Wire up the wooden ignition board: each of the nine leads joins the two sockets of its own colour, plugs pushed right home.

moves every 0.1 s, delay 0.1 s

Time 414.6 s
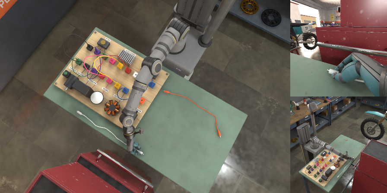C576 R494793238559571462446500416001t514530604i513549605m506537556e512744348

R499476502t501517494i503483493m500500498
R498466507501499502500t501511497i502489496m500500498
R497455513503498505500t501509497i502491497m500501498
R496447521505496508500
R494441530506494510500
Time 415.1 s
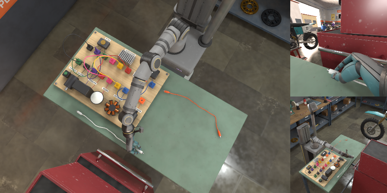C576 R493782240558573464447500415002t514529605i514549606m506538553e510735350

R493438536507493512500
R493437540507493513500t501511496i501489496
R493436540507493513500t501513496i501487496
R493436541507493513500t501515495i502485495
R493436540507492513500t501517494i503483493
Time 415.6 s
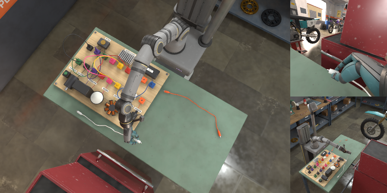C576 R491758255548584475455499411002t514529604i513549606m506538552e511711360

R492437541506492514500t502518493i504481492
R493437540506492514500t502520492i504479491
R493437540506493514500i504480491
R493437540506493514500
R493437541505493514500
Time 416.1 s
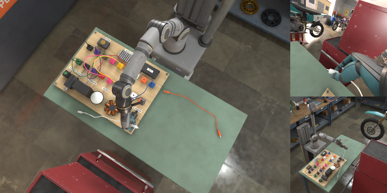C576 R488733271533594487464500407001t514529604i513549606m506538552e517697370

R494437541505492514500
R495437541504492514500
R502438538504493514500
R513439534504493514500
R519450526503494512500
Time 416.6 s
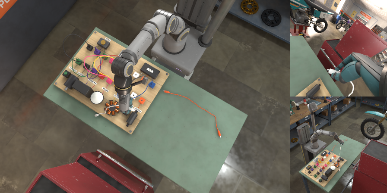C576 R486709287515599495473499404001t514529604i513548606m506538552e523690376

R516468516
Rt501518493i503482492
Rt501512496i502488495
Rt501509497i499491496
Rt504509497i497491496
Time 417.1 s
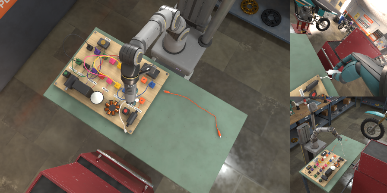C576 R491699292506600498478500403001t512530604i516549606m506538552e528687379

hold
Ri501490497
hold
hold
B495502500
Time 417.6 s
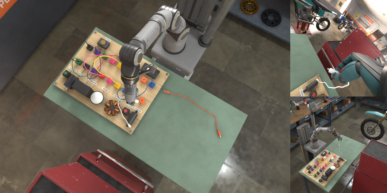C576 R491699292506600498478500403002t515529604i513549606m506538552e528687379

B484508500
Rt500509497 B470515499
B458521498
B453524498
B455523499
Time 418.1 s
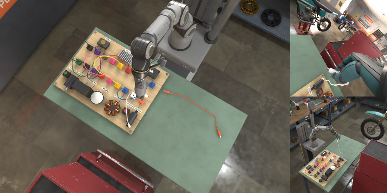C576 R503699300507600498477500403002t515529604i513549606m506538552e537687385

R499500500 B465518499
B479510499
hold
hold
hold
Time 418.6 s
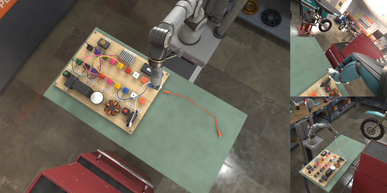C576 R515699307506600498477500403002t515529604i513549606m506538552e552687394

Rt499509497
hold
hold
hold
hold
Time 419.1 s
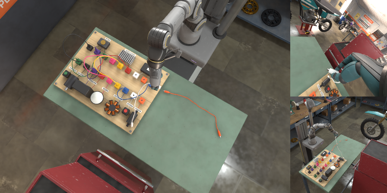C576 R514699307506600498477500403002t514529604i513549606m506538552e552687394

hold
hold
R522494498501498504500
R544490496502496509500
R565489492502494513500
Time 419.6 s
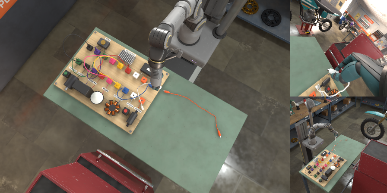C576 R517698307505600499478500402002t514529604i513549606m506538552e552687394

R573493489502493514500
R574496486502493514500t501510497i502488496
R574499484502493515500t501509497i502489496
R574499483501493515500
R574500483501492515500
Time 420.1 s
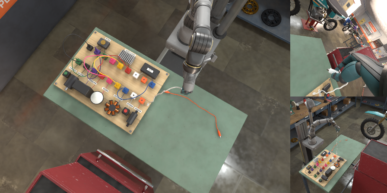C576 R545696301485599502487500401002t514529604i513549606m506538552e564683396

R575500484501492514500t500510497
R572503485500492514500
R563516486500493514500
R548532489499493515500
R521548495499493515500
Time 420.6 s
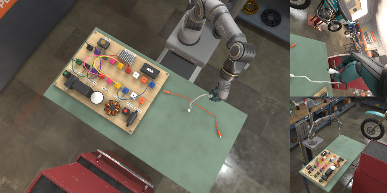C576 R572698294466594501497500400002t514529604i513549605m506538552e571684391

R495558502499493515500
R475562507499493514500t501511497
R464563510499493514500t501513496i502487495
R457559514499493514500t501515495i502485494
R451553518499493514500t501513496i502487495
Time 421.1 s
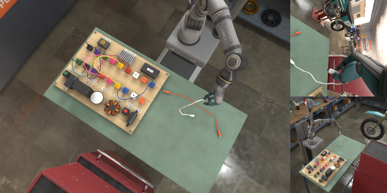C576 R568720295447585496507499400002t514529604i513549605m506538552e573681399

R445543524499493514500t501515495i503485494
R441533528499493514500t501513496i502487495
R438525532498493515500t500509497i501490497
R436519533498493514500
R436517534498494511500
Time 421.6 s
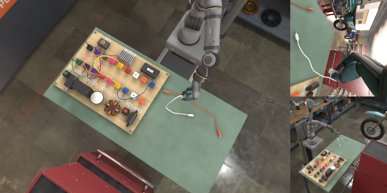C576 R546735305432572488516499401002t514529604i513549606m506538552e574679410

R436515534499496507500
R435515534
R436513533
R442512527
R450511521
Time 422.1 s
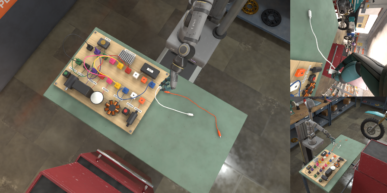C576 R521741318427567484521500402002t513529604i513549606m506538552e576679418

R456510515
R462508510
R468507505
R474506501e483501493
R476505499e483501493
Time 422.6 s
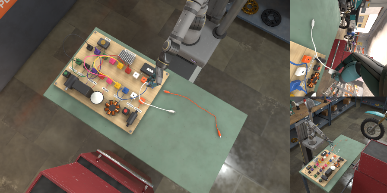C576 R506745324427566484521499402002t513529604i513549606m506538552e570679417

R478505498500500500500e483502493
R478505497
R478505496
R479508496
R480513495
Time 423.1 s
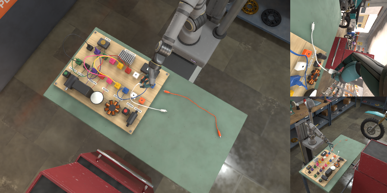C576 R497747323427566484521499402002t513529604i513549606m506538552e563680415

R482516494
R483517492
R483518492
R483520493
R486531495
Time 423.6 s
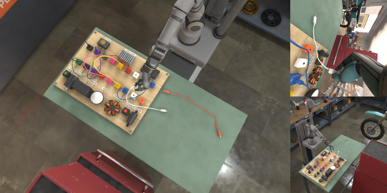C576 R490753320427566484521499402002t513529604i513549606m506538552e557681410

R490544496
R494549498
R497547500
R499535501
R500524501t502509497
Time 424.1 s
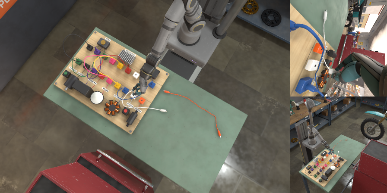C576 R487769319427566484521499402002t513529604i513549606m506538552e548686403

R500514500e488507499
R500508500e490505501
R499504500
hold
hold
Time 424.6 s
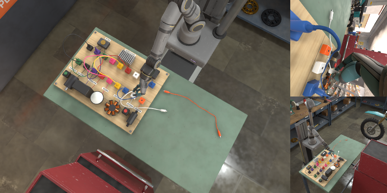C576 R487774319427566484521500402002t515529604i513549606m506538552e542688403

hold
R500500500
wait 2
R500503500501500500500
R500507499t500509497
R500509499e494504498
R500509499501500500500e492505500
R499507500
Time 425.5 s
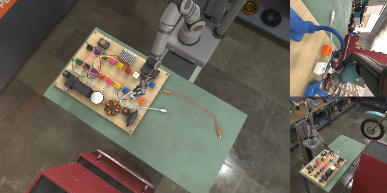C576 R487776319427567485521500402002t515529604i513549606m506538552e541689402

R499506500
R499506501
R500506501500499499500e490505505
R500506502500492499500e479510517
R499506503500485499500t500510497i502489495e467518532
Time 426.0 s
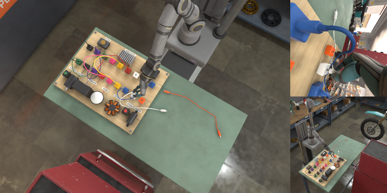C576 R487779319427567485521501402002t514529604i513549606m506538552e539691402

R498506504500478500500t501512497i502486495
R497505504500475500500t502514496i503485494
R496504504500474500500t504516495i503483493
R495503503500475500500t505518494i504481492
R494503503500476500500t505519492i504479490
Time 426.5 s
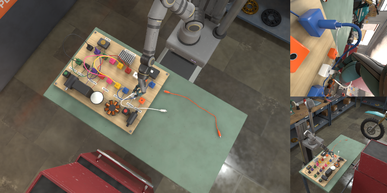C576 R488780319434567467546501411001t511530604i513549606m506538552e525700417

R494503503500479500500
R496504502500491500500
R498505500500506500500t505519493
R500505498500517500500
R501506498501523499500
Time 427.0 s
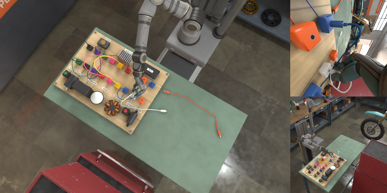C576 R487780320442567453563501422001t512530604i513549605m506538552e517714429

R500505498501525499500
R499505498501526499500t507519492
R498504498500527500500e541466448
R497503499500525500500t509520492i503481491e534478458
R496504501500512500500
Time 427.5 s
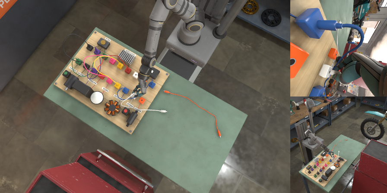C576 R488781319431567474536501407001t509529604i514548605m506538552e530696410

R496504503501498500500e490507509
R496505504501491500500e482512519
Rt509521492i501481491e484510516
hold
R497505501
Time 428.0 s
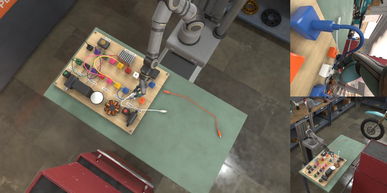C576 R488780319429566476532500405001t512530604i516549605m506538552e531695410

hold
Rt508520492
hold
hold
hold
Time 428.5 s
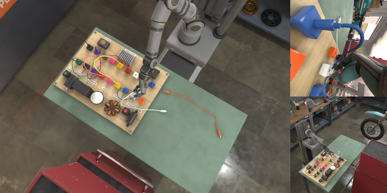C576 R488780320429566476533501406001t513529604i515548605m506538552e530695410

hold
Rt509520492i502480492
hold
hold
hold
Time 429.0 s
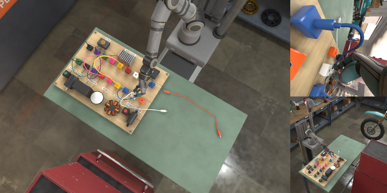C576 R488780320429566476533501406001t514529604i514548605m506538552e530695410

hold
R499505500501499499500
R499507501501492499500t507529486i505474486m500500501
R498507501501485499500t508531484i506472484
R497508502500479499500
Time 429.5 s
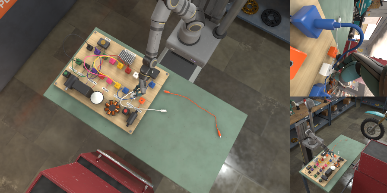C576 R488780320430566475535501406001t515529604i514548605m506538552e530696411

R496507503500476499500t502531484i506471483
R496507503500475499500
R495507502500477500500
R495507501500490500500t506529485
R497507500501504500500
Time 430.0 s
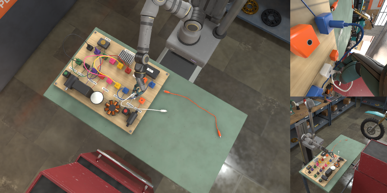C576 R488781320441567455561501421000t510531604i513549605m506538553e517712428

R499507499501517499500
R500508498501523499500
R499508498501525499500t509528486i507469482
R498507499501523500500t509529485
R497506500501511500500
